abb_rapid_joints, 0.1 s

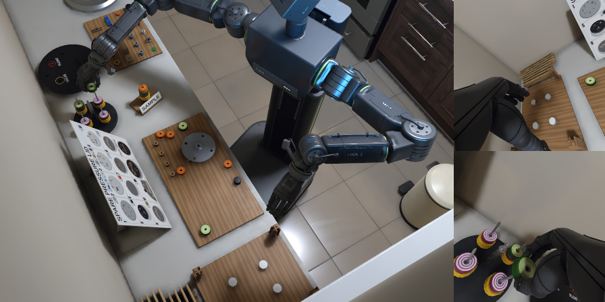R joints 70 84 -78 88 63 -53 45, 513 -561 163, 0 0 -100, 86 -51 0, 30, tips 13 19 105, 20 61 105, 6 62 105, -9 36 47, -18 35 42. L joints 138 70 -125 123 79 -67 54, 482 278 316, 0 0 -100, -100 0 0, 81, tips 13 10 103, 18 -89 104, 3 -90 105, -11 -90 102, -24 -88 86. Torso joints 737. Base. Camera 969 443 1515, -37 -28 -88, -63 77 2
T_ROB_R: MoveAbsJ [70.0,83.6,-77.9,87.6,62.9,-52.8,44.7], vmax, fine, tool0;
T_ROB_R: g_MoveTo 29.8;
T_ROB_R: Set_thumb [12.9,18.9,104.5];
T_ROB_R: Set_index [20.3,60.8,104.9];
T_ROB_R: Set_middle [5.5,61.8,105.3];
T_ROB_R: Set_ring [-8.9,35.9,46.9];
T_ROB_R: Set_little [-18.4,35.2,42.5];
T_ROB_L: MoveAbsJ [138.0,69.6,-125.5,122.8,79.1,-67.0,54.2], vmax, fine, tool0;
T_ROB_L: g_MoveTo 80.6;
T_ROB_L: Set_thumb [12.6,10.3,103.3];
T_ROB_L: Set_index [17.7,-89.1,104.2];
T_ROB_L: Set_middle [3.3,-89.6,105.2];
T_ROB_L: Set_ring [-10.5,-90.1,102.1];
T_ROB_L: Set_little [-23.7,-87.9,85.7];
Set_torso [736.9];
Set_base [0.0,0.0,0.0];

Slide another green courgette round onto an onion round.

T_ROB_R: MoveAbsJ [68.7,83.5,-78.7,87.7,61.9,-51.1,46.1], vmax, fine, tool0;
T_ROB_R: g_MoveTo 14.8;
T_ROB_R: Set_thumb [13.1,28.1,102.6];
T_ROB_R: Set_index [19.9,57.5,104.3];
T_ROB_R: Set_middle [5.4,56.4,104.0];
T_ROB_R: Set_ring [-9.0,36.0,46.7];
T_ROB_R: Set_little [-17.9,34.4,43.1];
Set_base [0.1,0.1,0.0];
